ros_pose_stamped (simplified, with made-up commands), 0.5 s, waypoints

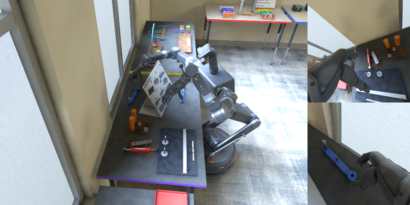R 580 -415 83, 7 35 -93, 98 -18 0, 56, tips 15 11 124, 23 82 125, 6 83 125, -10 40 66, -21 39 60. L 529 248 378, 0 0 -100, -100 0 0, 96, tips 15 12 123, 21 -106 124, 4 -106 125, -13 -107 122, -28 -104 102. Base. Camera 1021 1319 1313, -25 -73 -63, -95 33 0
right_pose: {position: {x: 0.5799, y: -0.4153, z: 0.0826}, orientation: {x: -0.756, y: -0.628, z: -0.141, w: 0.117}}
right_gripper: {position: 0.0560}
right_thumb: {thumb_x: 0.0152, thumb_y: 0.0114, thumb_z: 0.1243}
right_index: {index_x: 0.0234, index_y: 0.0822, index_z: 0.1254}
right_middle: {middle_x: 0.0060, middle_y: 0.0826, middle_z: 0.1249}
right_ring: {ring_x: -0.0097, ring_y: 0.0401, ring_z: 0.0664}
right_little: {little_x: -0.0212, little_y: 0.0386, little_z: 0.0596}
left_pose: {position: {x: 0.5294, y: 0.2485, z: 0.3778}, orientation: {x: -0.707, y: 0.707, z: 0.002, w: 0.001}}
left_gripper: {position: 0.0960}
left_thumb: {thumb_x: 0.0150, thumb_y: 0.0120, thumb_z: 0.1231}
left_index: {index_x: 0.0211, index_y: -0.1057, index_z: 0.1242}
left_middle: {middle_x: 0.0040, middle_y: -0.1062, middle_z: 0.1253}
left_ring: {ring_x: -0.0125, ring_y: -0.1069, ring_z: 0.1215}
left_little: {little_x: -0.0281, little_y: -0.1044, little_z: 0.1022}
base: {forward: 0.0000, left: 0.0000, turn_left: 0.000}

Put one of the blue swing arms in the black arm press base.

right_pose: {position: {x: 0.5841, y: -0.4067, z: 0.0664}, orientation: {x: -0.755, y: -0.631, z: -0.136, w: 0.113}}
right_gripper: {position: 0.0566}
right_thumb: {thumb_x: 0.0152, thumb_y: 0.0112, thumb_z: 0.1244}
right_index: {index_x: 0.0239, index_y: 0.0824, index_z: 0.1253}
right_middle: {middle_x: 0.0060, middle_y: 0.0817, middle_z: 0.1254}
right_ring: {ring_x: -0.0099, ring_y: 0.0407, ring_z: 0.0665}
right_little: {little_x: -0.0210, little_y: 0.0386, little_z: 0.0596}
left_pose: {position: {x: 0.5293, y: 0.2485, z: 0.3778}, orientation: {x: -0.707, y: 0.707, z: 0.001, w: -0.001}}
base: {forward: -0.0001, left: 0.0003, turn_left: 0.000}
